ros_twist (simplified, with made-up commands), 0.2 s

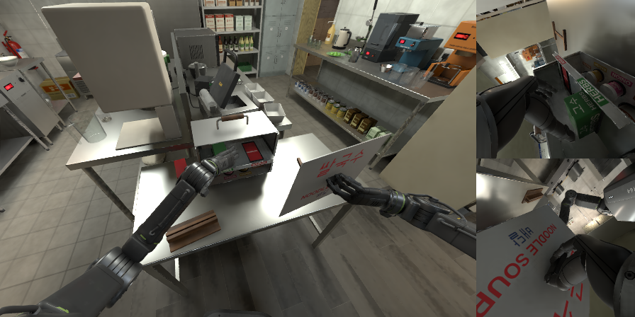R 479 -285 262, 87 49 3, -49 87 0, 35, tips 12 19 104, 18 52 104, 1 82 105, -11 58 102, -23 60 92. L 614 86 207, 86 27 -43, -31 95 0, 78, tips 12 6 104, 18 -84 105, 4 -84 106, -11 -85 103, -23 -83 88. Base. Camera 135 2 671, 72 4 -70, 5 -100 0

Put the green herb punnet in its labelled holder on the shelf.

right_twist: {linear: {x: 0.000, y: 0.000, z: 0.000}, angular: {x: 0.00, y: 0.00, z: 0.00}}
right_gripper: {position: 0.019}
right_thumb: {thumb_x: 0.000, thumb_y: 0.000, thumb_z: 0.000}
right_index: {index_x: 0.000, index_y: 0.000, index_z: 0.000}
right_middle: {middle_x: 0.000, middle_y: 0.000, middle_z: 0.000}
right_ring: {ring_x: 0.000, ring_y: 0.000, ring_z: 0.000}
right_little: {little_x: 0.000, little_y: 0.000, little_z: 0.000}
left_twist: {linear: {x: -0.037, y: 0.053, z: 0.001}, angular: {x: 0.00, y: 0.05, z: 0.04}}
left_gripper: {position: 0.077}
left_thumb: {thumb_x: 0.000, thumb_y: 0.000, thumb_z: 0.000}
left_index: {index_x: 0.000, index_y: 0.000, index_z: 0.000}
left_middle: {middle_x: 0.000, middle_y: 0.000, middle_z: 0.000}
left_ring: {ring_x: 0.000, ring_y: 0.000, ring_z: 0.000}
left_little: {little_x: 0.000, little_y: 0.000, little_z: 0.000}
cmd_vel: {linear: {x: 0.000, y: 0.000}, angular: {z: 0.00}}
